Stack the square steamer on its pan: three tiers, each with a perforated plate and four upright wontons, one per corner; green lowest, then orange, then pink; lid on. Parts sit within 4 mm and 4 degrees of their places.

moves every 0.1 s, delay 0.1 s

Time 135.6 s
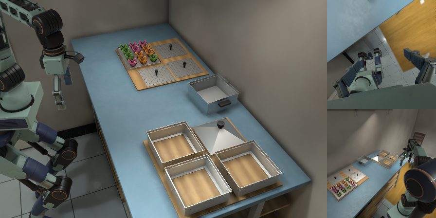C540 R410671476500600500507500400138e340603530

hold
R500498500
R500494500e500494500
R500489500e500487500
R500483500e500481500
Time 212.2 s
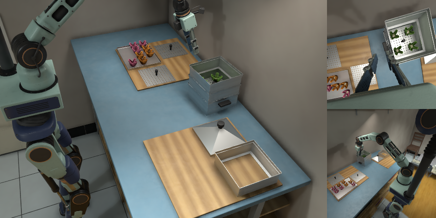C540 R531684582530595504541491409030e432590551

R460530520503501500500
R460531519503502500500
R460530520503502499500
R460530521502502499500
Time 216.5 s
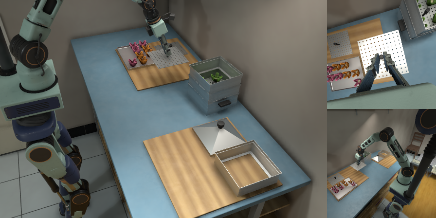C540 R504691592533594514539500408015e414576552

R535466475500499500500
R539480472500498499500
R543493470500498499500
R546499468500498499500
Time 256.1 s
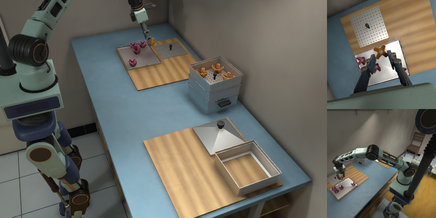C540 R478705650525596508530500404043e405602585

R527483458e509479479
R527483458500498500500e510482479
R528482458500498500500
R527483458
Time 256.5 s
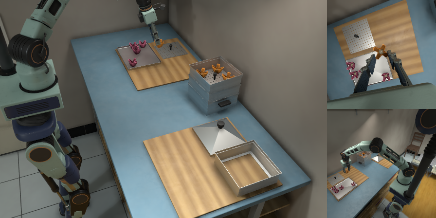C540 R490698631525596508532500405043e410592575

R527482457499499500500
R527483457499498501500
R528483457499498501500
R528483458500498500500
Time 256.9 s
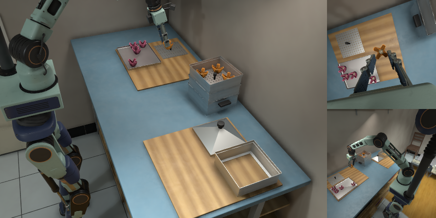C540 R500691615525596509534500406043e416586565

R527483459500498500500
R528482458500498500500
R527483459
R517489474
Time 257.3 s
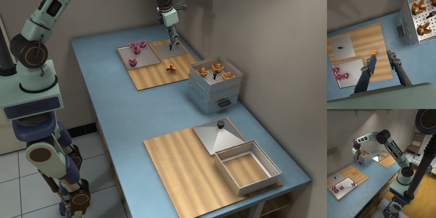C540 R514682594524597510538500407041e421583554

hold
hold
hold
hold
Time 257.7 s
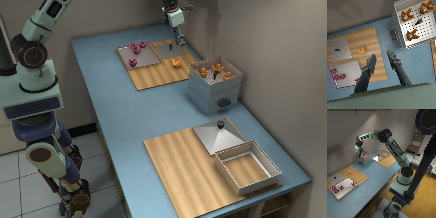C540 R518680587524597510538500408041e423582551

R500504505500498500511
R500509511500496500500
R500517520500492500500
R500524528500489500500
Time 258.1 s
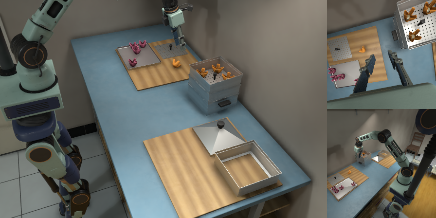C540 R518682590523597510541500409052e424583552

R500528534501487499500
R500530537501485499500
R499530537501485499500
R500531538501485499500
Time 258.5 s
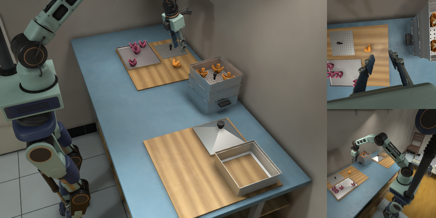C540 R518693603521597515558500418052e430592556

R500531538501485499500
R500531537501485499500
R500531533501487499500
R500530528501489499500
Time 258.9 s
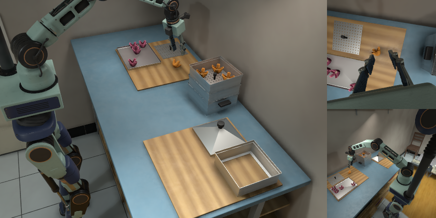C540 R518707620518596520574500433052e436606562

R500524518501493500500
R500515508500497500500
R500507502
hold
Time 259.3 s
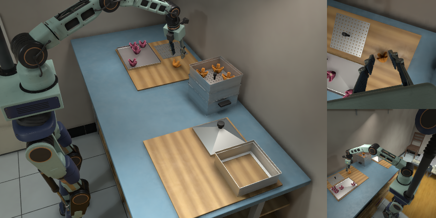C540 R518717628515596522582500442052e440617566

R500500500
hold
hold
R500505500501502500500
R500510500501504499500
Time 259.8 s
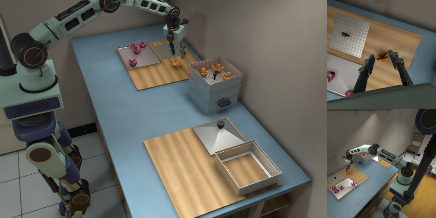C540 R518718628516596522582500442052e440617566

R499517500
R499521501500501500500
R500521500
R501516500
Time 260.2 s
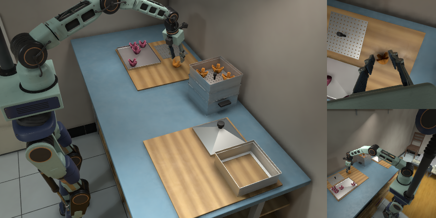C540 R518724628517596522579500439052e440620567

R500509500
R500506500
R500503500
hold
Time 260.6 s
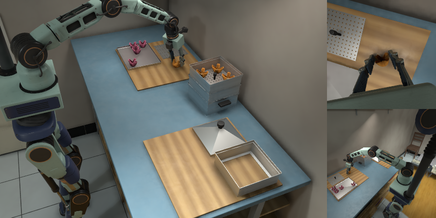C540 R518730628517596522579500439052e441623568

hold
R500500500500500500488
hold
hold
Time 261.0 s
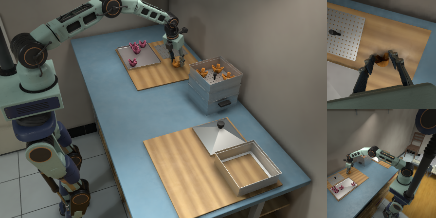C540 R518730628517596522579500439050e441623568

hold
hold
hold
R500495500500500500497
R500490500
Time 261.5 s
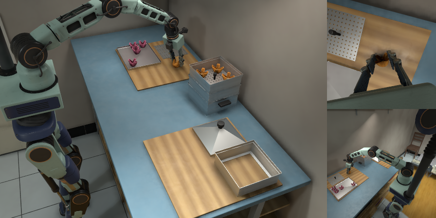C540 R518730628517596522579500439042e441624568

R497485497500501500500
R492484493500502500500
R485483486500504500500
R478485479500507500500
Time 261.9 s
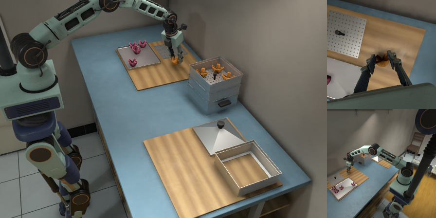C540 R516724627518596522578500438042e439617567

R471488472500509501500
R466492467499510501500
R464497465499511501500
R462500465499512501500
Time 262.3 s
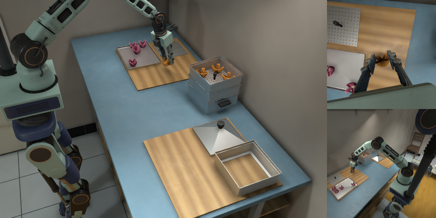C540 R502719614521596519568500427042e431599563

R463503464499512501500
R464506465499511501500
R466509467499510501500
R471511472499509501500
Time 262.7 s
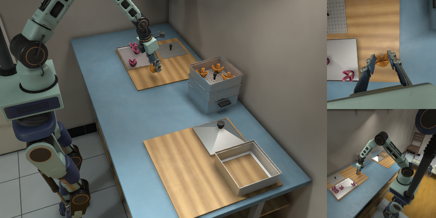C540 R486720598524596515554500416042e421586559

R478514478500507501500
R484516484500505500500
R490515491499503501500
R495513496
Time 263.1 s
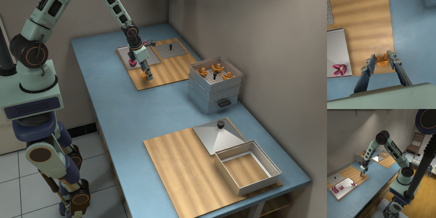C540 R477726590525596513546500411042e419583558

R499510499
R500506500
R500503500
hold
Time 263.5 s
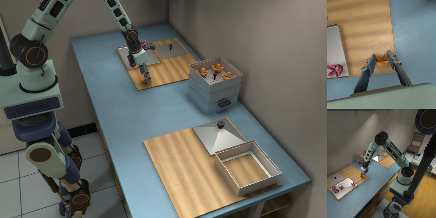C540 R477730589524596513546500411042e420585560

hold
R500501500500500499513
hold
hold
R500500500
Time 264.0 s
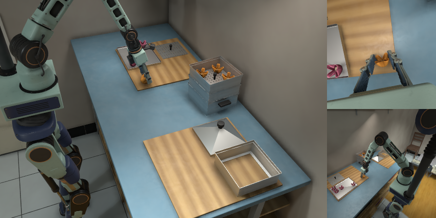C540 R477730589525596512546500411050e420586560

hold
hold
R500499500500500502500
R500498500498500505500
R501497500496500508500e498504508
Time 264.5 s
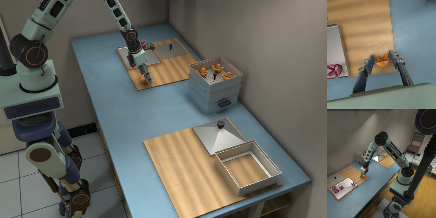C540 R476730589524596512546500411055e420586560

R501496501494500511500
R501494502492500514500
R501494500491500516500
R501494500491500516500
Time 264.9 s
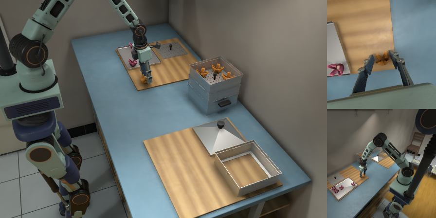C540 R477728590508600504546500411055e421589564

R501494500491500517500
R501495500491500517500
R501496499491500517500
R501499500492500516500
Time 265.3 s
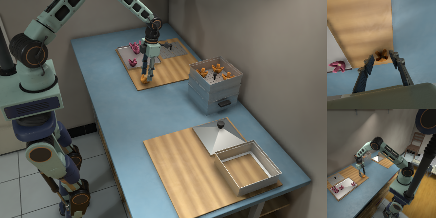C540 R477725590483598491546500411055e428599567

R501501500492500515500
R501502500493500514500
R500502500494500512500
R500502500495501509500
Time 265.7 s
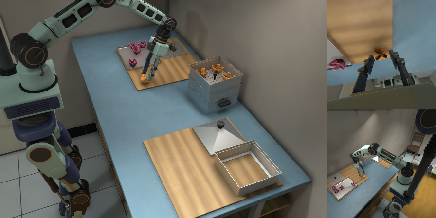C540 R478725590463591481546500411055e437617569

R500502500497501506500
R500501500499500503500
hold
hold
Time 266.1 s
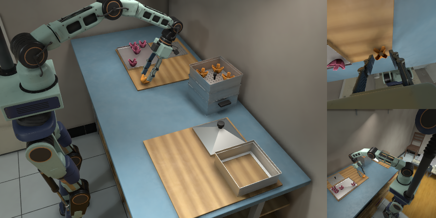C540 R478725590452585476546500411055e441627569

hold
hold
hold
R499500501500499500500
R499500502500498500485
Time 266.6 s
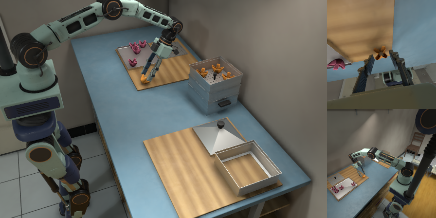C540 R478725590453585476546500411055e441627569

hold
hold
hold
hold
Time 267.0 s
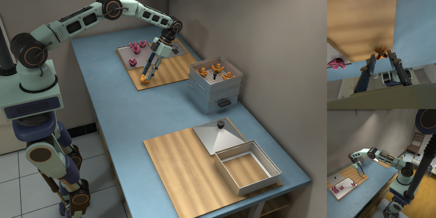C540 R477725590453585475547500412043e441628569

hold
R500492500
R501482499
R504469497501500499500
R510460493502500497500
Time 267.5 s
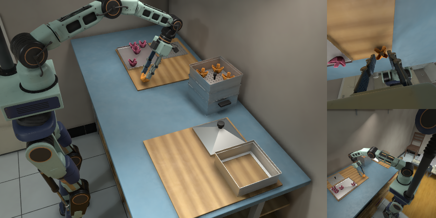C540 R477722590453585475547500412043e440625569

R520460485504500492500
R530463478506500488500
R534466474507500487500
R537467473507500486500
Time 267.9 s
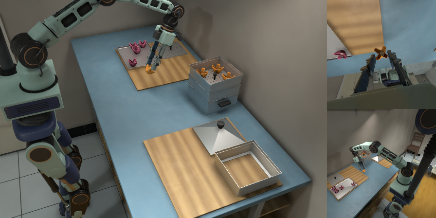C540 R486705584463591480547500412043e437608563

R537466473507500486500
R537466474507500486500
R536468475507501486500
R537467474508501486500
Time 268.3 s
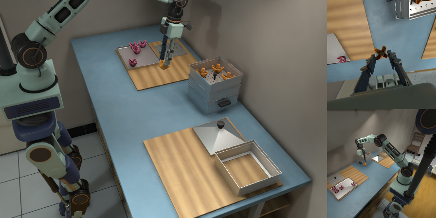C540 R502690572483598491547500412043e434594553

R536467473508500486500
R537468473507500485500
R539476472508500484500
R542485470509501484500
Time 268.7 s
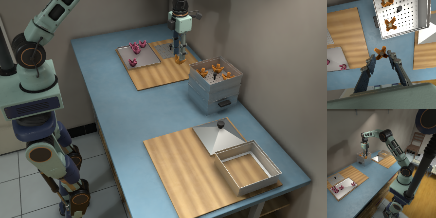C540 R518676561504600502546500411043e431584542

R543496469509501484500
R543502470508500483500
R541509471508500483500
R537513473508501484500
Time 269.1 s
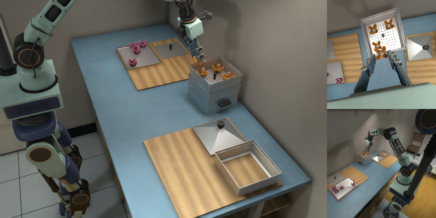C540 R536673547528595515546500411043e432581531

R527516480506501489500
R514515491503500494500
R505510498
hold
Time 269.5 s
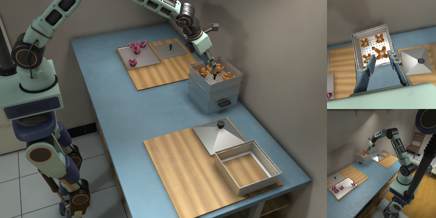C540 R548679538544587522545500411043e436583522

hold
hold
hold
hold
R501510499502500500500
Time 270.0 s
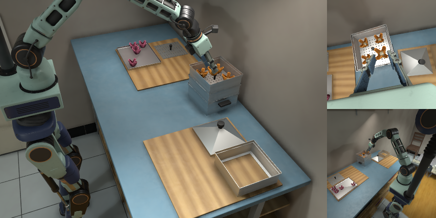C540 R548680538544587522545500411043e436583522

R501520499503499501500
R501527499
R501527500
R499524500e508509500
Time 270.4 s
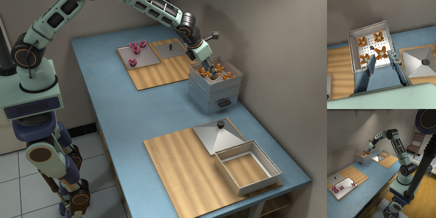C540 R549687537543587525546502411043e439586520

R500518500e505507501
R500512500e504505500
R500507500e502503499
Re501501499
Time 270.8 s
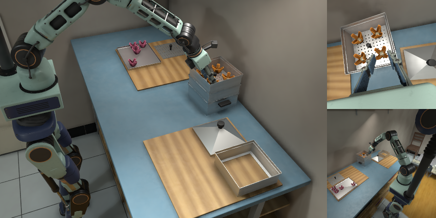C540 R549695537543587525546502411043e442590520

hold
hold
hold
R500501500500500500504
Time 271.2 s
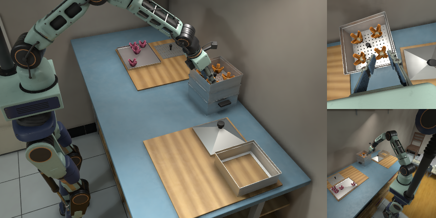C540 R548696537543587525546502411043e442590519

hold
R500500500
hold
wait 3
R500493500
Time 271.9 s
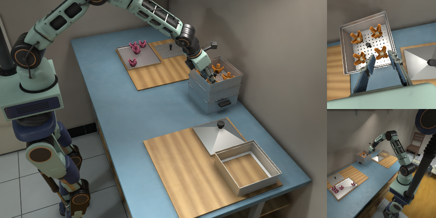C540 R548696538543587525546502411047e442590519

R500485499500500500478
R500474499
R501467497
R503470487
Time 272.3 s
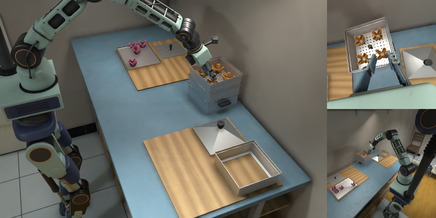C540 R549688537543587525546502411031e440588519

R507479475499501500500
R511489462499502499500
R512497454498502499500
R512505451498502499500
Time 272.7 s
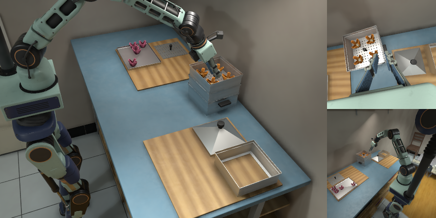C540 R552680524544587523544501410025e438586516

R513510451498502499500
R513516455498502499500
R512521456498502499500
R512525455498502499500e513522483
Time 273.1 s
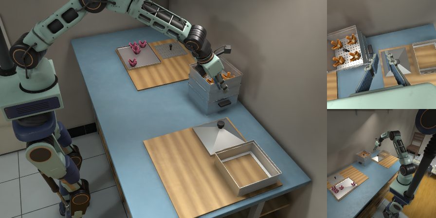C540 R557685503546587519542498409025e443591507

R512524456498502498500
R512524457498502498500
R512523456498502498500
R511524456498502499500
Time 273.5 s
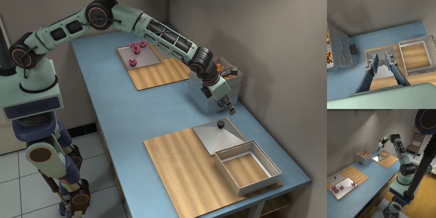C540 R562696484547587515539495408025e449602499

R511525457497502499500
R511527461498502498500
R509527466498502498500
R506523476
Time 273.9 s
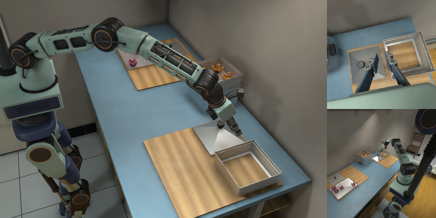C540 R566707466549587512537492408025e453617489

R504516488
R502508497
hold
hold
